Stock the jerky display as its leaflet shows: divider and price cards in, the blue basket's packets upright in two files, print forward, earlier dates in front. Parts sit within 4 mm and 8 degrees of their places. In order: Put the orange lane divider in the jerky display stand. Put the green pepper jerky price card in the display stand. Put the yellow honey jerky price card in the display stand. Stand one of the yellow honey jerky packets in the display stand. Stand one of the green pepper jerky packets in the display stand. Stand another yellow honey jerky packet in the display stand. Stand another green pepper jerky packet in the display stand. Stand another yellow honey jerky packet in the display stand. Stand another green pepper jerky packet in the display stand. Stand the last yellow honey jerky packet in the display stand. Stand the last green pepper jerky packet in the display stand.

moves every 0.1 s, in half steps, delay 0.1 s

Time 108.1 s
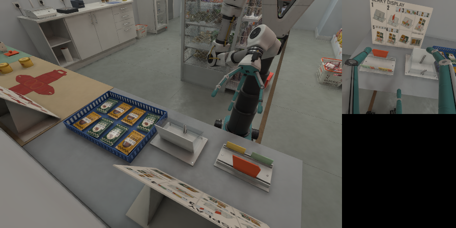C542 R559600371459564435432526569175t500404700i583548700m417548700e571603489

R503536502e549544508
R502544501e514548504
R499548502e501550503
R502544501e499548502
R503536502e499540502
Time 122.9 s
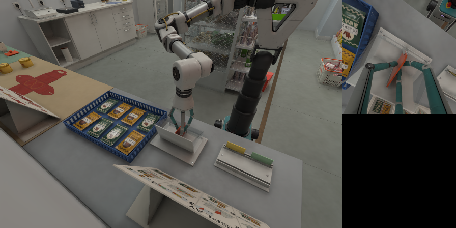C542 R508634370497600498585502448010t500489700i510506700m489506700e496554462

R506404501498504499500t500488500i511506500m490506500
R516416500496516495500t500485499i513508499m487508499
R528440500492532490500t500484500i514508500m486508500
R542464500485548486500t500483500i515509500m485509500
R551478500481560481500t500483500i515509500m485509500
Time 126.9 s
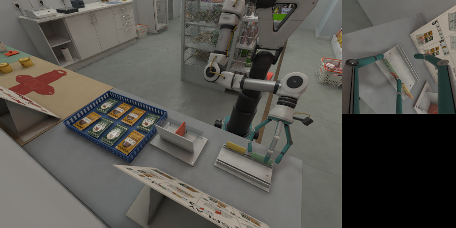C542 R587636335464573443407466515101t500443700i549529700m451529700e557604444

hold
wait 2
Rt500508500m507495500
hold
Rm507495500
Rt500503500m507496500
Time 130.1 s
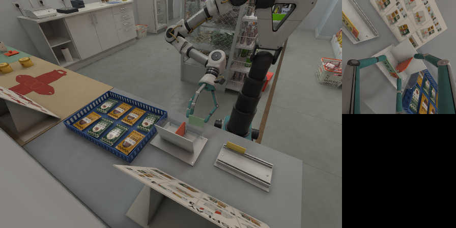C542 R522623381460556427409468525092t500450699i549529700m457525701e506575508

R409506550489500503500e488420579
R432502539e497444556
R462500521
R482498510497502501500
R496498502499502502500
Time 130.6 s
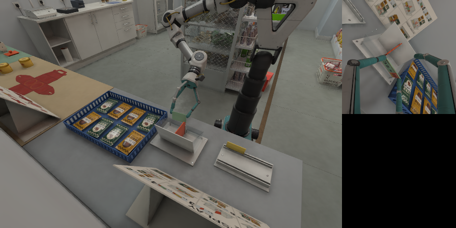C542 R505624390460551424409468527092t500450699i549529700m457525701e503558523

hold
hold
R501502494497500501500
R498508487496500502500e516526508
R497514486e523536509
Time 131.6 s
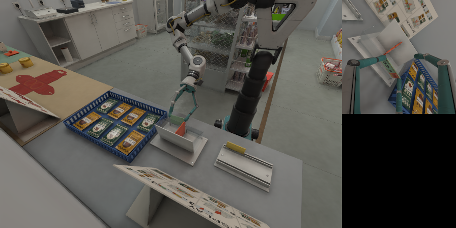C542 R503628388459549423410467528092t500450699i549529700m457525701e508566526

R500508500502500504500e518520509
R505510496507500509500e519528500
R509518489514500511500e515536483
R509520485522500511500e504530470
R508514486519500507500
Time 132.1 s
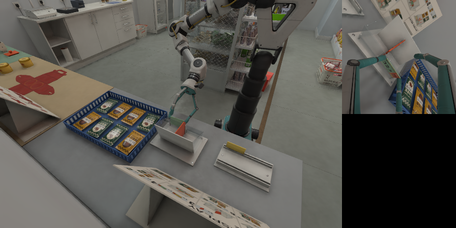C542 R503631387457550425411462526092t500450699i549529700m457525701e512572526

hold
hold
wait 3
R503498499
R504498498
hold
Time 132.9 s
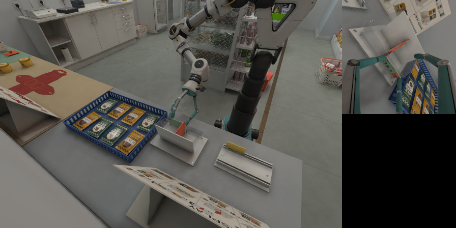C542 R504633386456555429412459523091t500451699i549529700m457526701e512575522

hold
Rt500500501m505495499
Rm506494499
Rm506493499
R503500499m503496500
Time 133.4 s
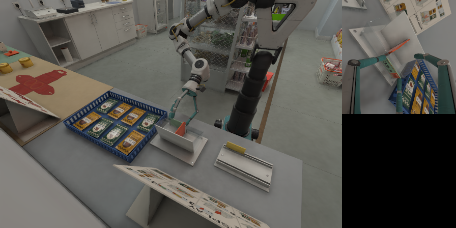C542 R504633386455555429412459523093t500449700i549529700m457526700e512575522

R504504500t500501499m500500501
R511500509t500500499i501501500m499501500
R524488526t500499499i502501500m498501500
R547476526503500499500t500497500i503502500m497501500
R575472503505500499500t500493501i503502500m495502500e511520490
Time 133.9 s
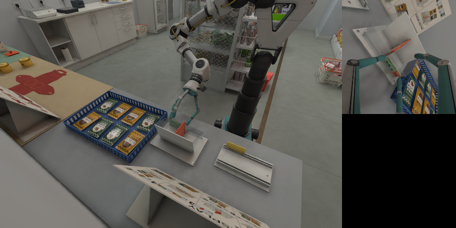C542 R506633388456555429412459523095t500449699i551529700m456527700e513575523

R602476466509500496500t500494500i501501500m496501499e530566450
R621480435510500495500t500496500i499499500m497501499e548600412
R636484418514500492500i497498500e567618384
R641484412514500492500e579614365
R643484409515500490500e588600354
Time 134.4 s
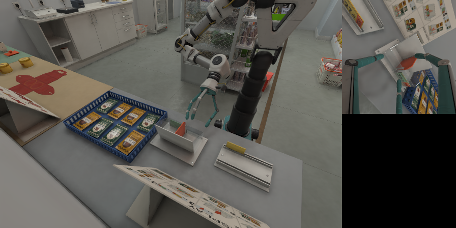C542 R529629379458561433410460521103t500442699i551529700m451529700e521590511

R643484409514500492500e594584351
R640484411512498491500e597566353
R634484417512498491500e596548359
R615486429511500493500e585530381
R592488443510500495500e568516406
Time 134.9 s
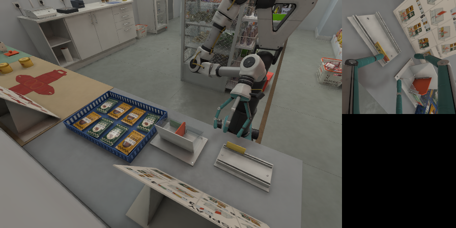C542 R559627361462570440408464516102t500442699i550529700m451529700e542608479

R561492464e545506441
R534494483
hold
hold
hold
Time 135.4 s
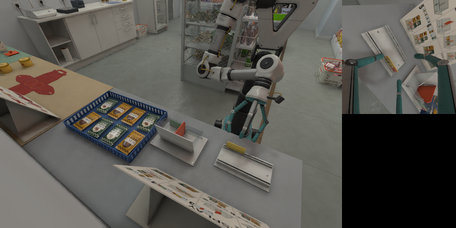C542 R569626355463573442408465515102t500442699i550529700m451529700e552610465

hold
hold
R499498502
hold
hold
hold
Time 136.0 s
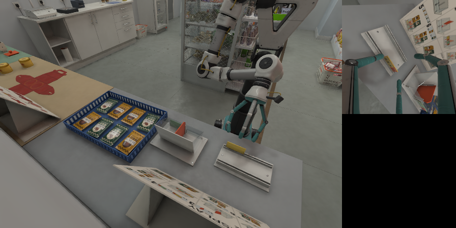C542 R569626355463573442407465515102t500442699i550529700m451529700e552610466

hold
R496518488
R487534478
R483544471
R485540475
R491534480
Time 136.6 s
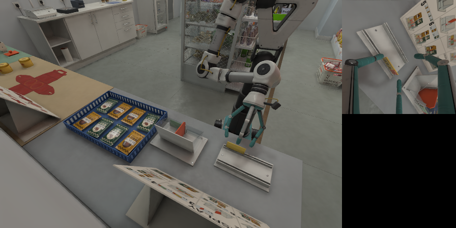C542 R566632351463573442407465515102t500442699i550529700m451529700e551610466

R494530487e489496503
R497520493
hold
hold
hold
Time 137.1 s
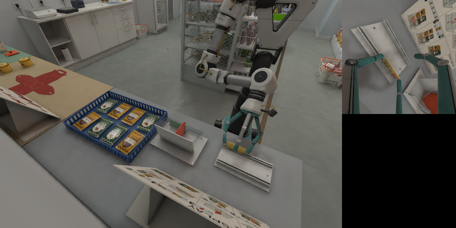C542 R565637349463573442407465515102t500442699i550529700m451529700e550610466

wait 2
Rt500508500m507495500
hold
Rt500507500m507495500
Rt500503500m507496500
Rt500504500m507495500
Rt500506500m507495500
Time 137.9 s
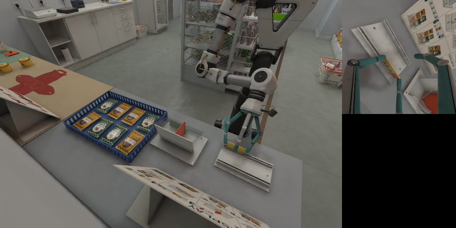C542 R565637349463573442407465515093t500449699i550529700m457526700e550610466

Rt500507500m506494500
Rt500507500m506493500
Rt500507500m505492500
Rm505491500
hold
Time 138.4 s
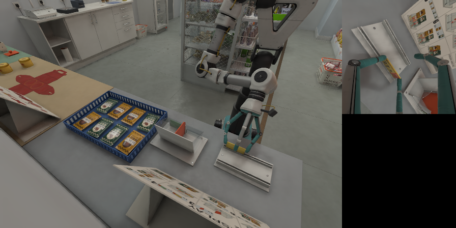C542 R565637349463573442407465515092t500451700i550529700m457526700e550610466

hold
R502474501
R501450505
R498428522498500499500
R489426545497500501500e478496517
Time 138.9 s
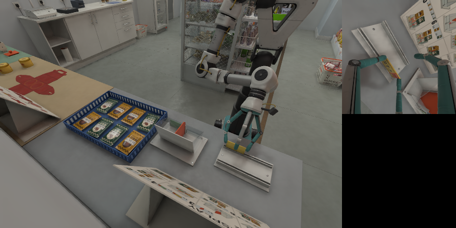C542 R565634349463573442407465515092t500451700i550529700m456525701e550610465

R457440575489502503500e448492571
R421460593479502504500e418480626
R388482601472502504500e400462671
R374494597469502505500e395440687
R369504582471502506500e402420675
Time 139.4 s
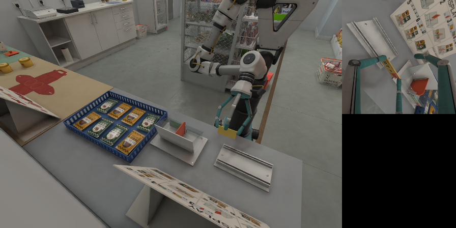C542 R553623363462566435408466519092t500451700i550529700m456525701e539607483

R375510568473502507500e416412652
R397512548478500505500e437420616
R424510534484500504500e458436582
R458504519491500504500
hold
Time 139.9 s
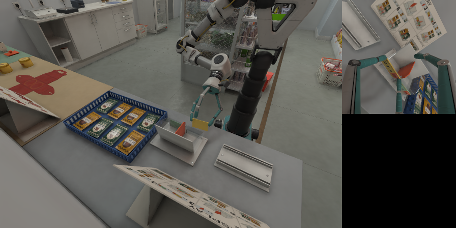C542 R528624376460552425409468526092t500451700i550529700m456525701e522591513

R498498503
hold
R502498501
hold
R499504495496500502500
R496510491495500504500
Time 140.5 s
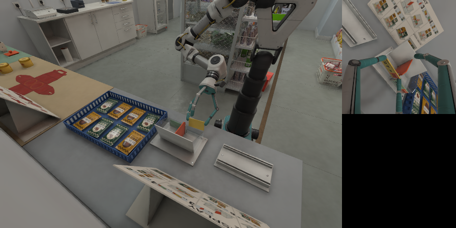C542 R525624377459550424409467527092t500451700i550529700m456525701e521589515

R495516490
R495518492
R498518496
R498516499
R499512502
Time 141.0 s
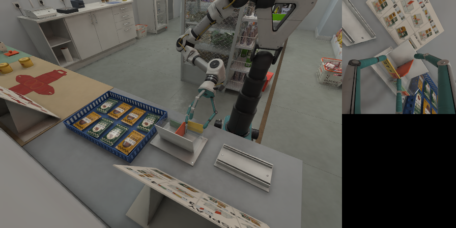C542 R524627375458548423410466528092t500451700i550529700m456525701e523591515

R498508503
R500510500502500504500
R505512496505500508500
R509518489514500511500
R509520485522500511500e496514456
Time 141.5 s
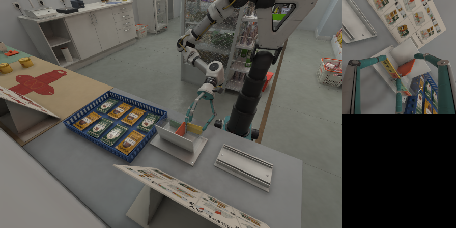C542 R523630375457548423411465527092t500450700i550529700m456525701e524592515

R507514488521500508500
R504508493t500501499m504497499
hold
hold
Rm503497500
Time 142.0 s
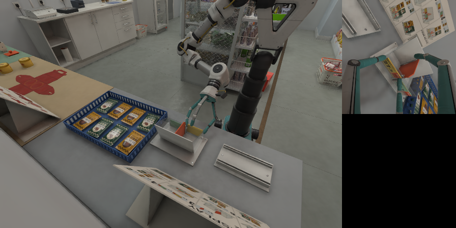C542 R524633374454554429413457523092t500450699i550529700m458526700e524594508

Rm502498500
R501502498t500501500m501499500
R503504502t500499500m499500500
R511496516t500498500i501501500m499501500
R523484532499502497500t500498500i502501500m498501500
R529472541496510491500t500493500i505503500m493504500
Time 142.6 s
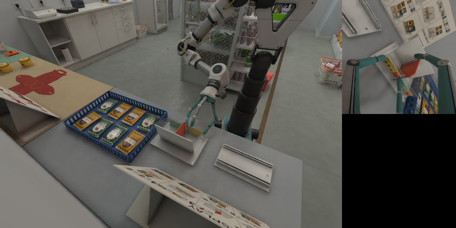C542 R524634374455554429413457523093t500449699i550529700m458527700e524594509

R530470539494518483500t500488500i510505500m488505500e517506522
R525470529490530470500t500484500i513507500m485507500e532520510
R519470523488538462500t500483501i515509500m484508500e544530501
R516470519486546457500t500483501i515509500m484508500e556540492
R516470519486548454500t500484500i515509500m484508500e566546488
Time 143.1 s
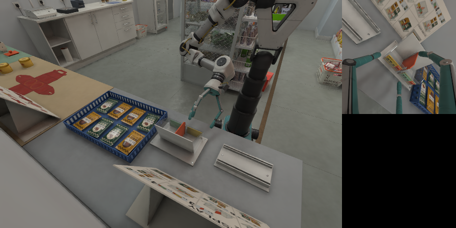C542 R529629382453558433412473538129t500430699i564537700m441535700e530597512

R517470518486548454500t500484500i514508500m485508500e595558485
R516470519486548454500t500484500m486508500e627568483
R516470519486548454500t500490500e656572473
R514470520487546455500e669564459
R513472517488544458500e671552444
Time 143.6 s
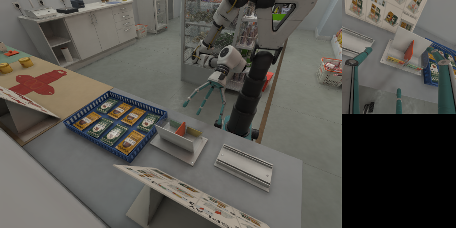C542 R532623386454568443427507568175t500404700i584548700m417548700e552610508

R511474516489540461500e663536435
R511480513491534469500e640522437
R507484511493526477500e612510446
Re568504464
hold
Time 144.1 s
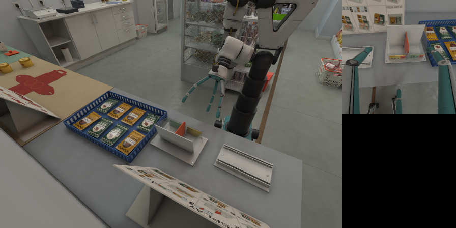C542 R535619390459576449454531583175t500404700i584548700m416548700e585618496

R501496503500502500500
hold
hold
hold
hold
B500498500
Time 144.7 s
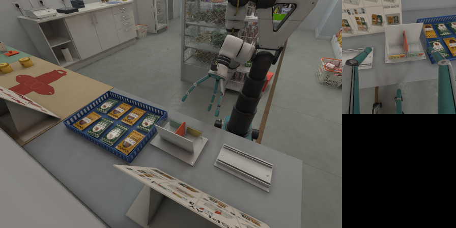C542 R534619390460577450457532584175t500404700i584548700m416548700e589618494

B499491502
B497480504
B496468506
B495457508
B494448510
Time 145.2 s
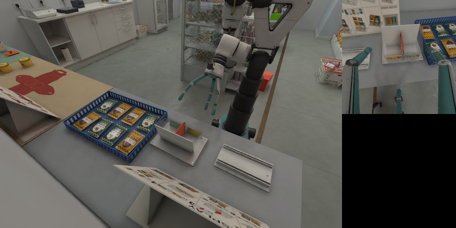C542 R529618393460577450456532584175t500404700i584548700m416548700e583618497

B493442511
B493437512
B492432513
B492429513
B492429513
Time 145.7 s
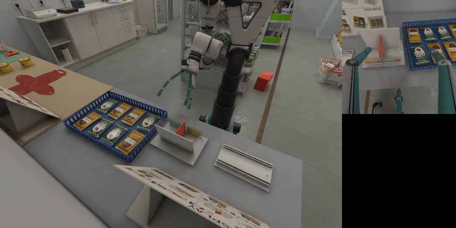C542 R503619404462577448452532582175t500404700i584548700m416548700e555618509

B492430513
B492433513
B493438512
B494444511
B494452509
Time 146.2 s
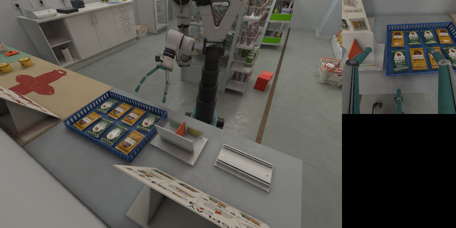C542 R475619415465577446449532580175t500404700i584548700m416548700e522618522

B495461507
B496471505
B498482504
B499492502
hold
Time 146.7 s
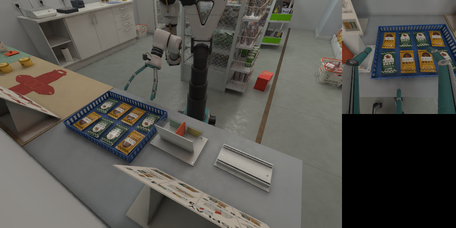C542 R462619419466577445447532578175t500404700i584548700m416548700e505618528

hold
R502498501
hold
hold
hold
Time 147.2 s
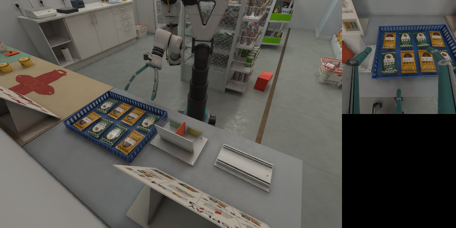C542 R463619419466577446447532579175t500404700i584548700m416548700e505618528

hold
hold
hold
R479500499503498499500
R453502497507498497500
R418506493511496493500e438502456
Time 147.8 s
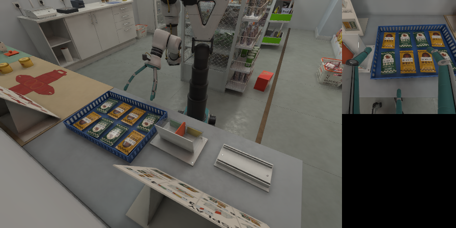C542 R461619419466577446447532579175t500404700i584548700m416548700e504618528

R398508490515496490500e419500444
R390508490515494490500e409494441
R391508491515496490500e415490444
R411506493514496492500e429488455
R433502495510498495500e445488467
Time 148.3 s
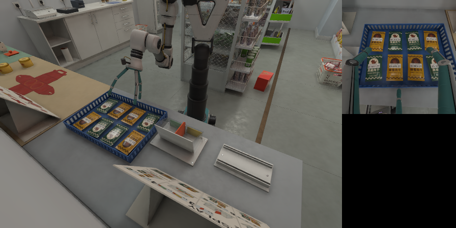C542 R440622417474585454446527580175t500404700i584548700m416548700e489618517

R463500499e466494482
Re485498493
hold
hold
hold
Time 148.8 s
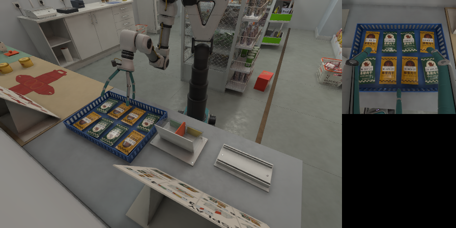C542 R433623417476587456446525580175t500404700i584548700m416548700e482616513

hold
Rt500498498i509505496m499501499
Rt500505501m506497502
Rt500506502i509505496
Rt500509502i505503497m507496502
Rm504497501
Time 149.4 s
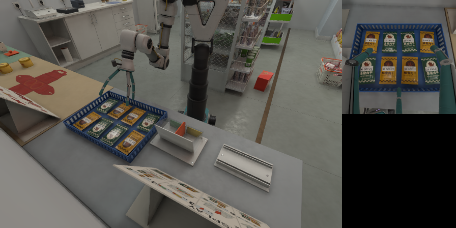C542 R433623417475587456446525580175t500409701i593554696m421546701e482616513

Rt500504501m504498501
Rt500506501m504498501
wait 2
Rt500503500m502499500
Rt500504500m502499500
Rm502499500
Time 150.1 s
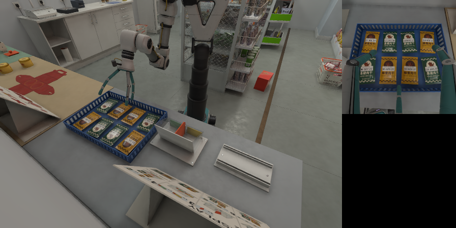C542 R433623417475587456446525580168t500421702i595555694m429541703e482616513

Rt500504500m502499500
R500498500502498501500t500504500m502498500
R494500499504488505500t500504500m502498500
R484502495508478510500t500504500m502499500
R473506491512462514500t500504500m502499500
R465508488516452519500t500504500m502499500
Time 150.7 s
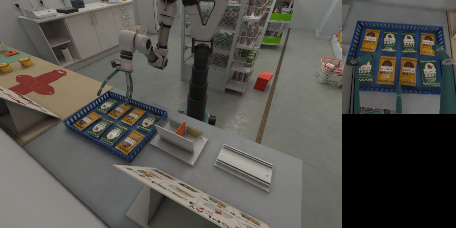C542 R431623416476587457439521577161t500428702i595555694m432539703e479616513

R459510487522442522500t500504499m502499499
R454512487522440525500t500503499m502499499e403464518
R453512486522438525500t500504499m503499499e401458517
R453512486522438525500t500505500m504498500
R457510486521440524500t500505499m505497500
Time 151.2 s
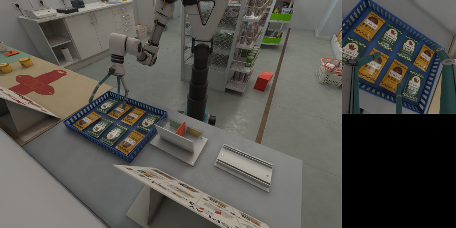C542 R422627413478590462411497545153t500434701i595555694m437537702e461610516

R462508486520444521500t500505499m504497500
R470506491516456516500t500504499m504498500
R478504494511468513500t500505499m504498499
R489502498505480508500t500504499
Rm503498499
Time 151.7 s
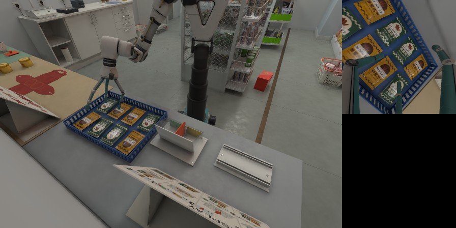C542 R414629411478591466402481511143t500442700i595555694m443533702e447602517

Rt500501500m504498499
R502496501m504497499
Rm504497499
Rm504498499
Rm503498499
hold
R502496501
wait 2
R500512493510500495500
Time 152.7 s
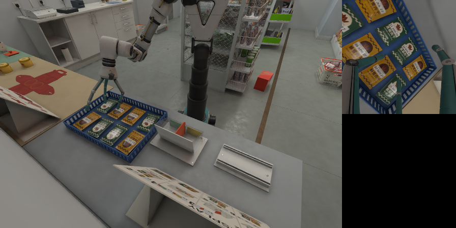C542 R414629411479591465402480508135t500444699i595555694m452528699e445601517

R495528485521500489500
R491542476529500483500
R491548476530500481500
R494542483524500484500
R499538490515500490500
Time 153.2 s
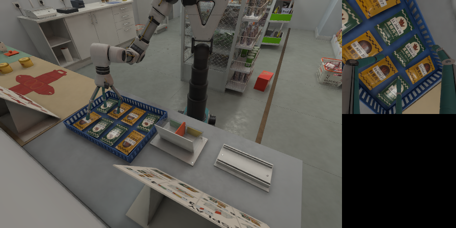C542 R412637408488597481401489506135t500444699i595555694m452528699e443598507

R502534497
R503534499
R502536501
R502534501e499502509
R502524501
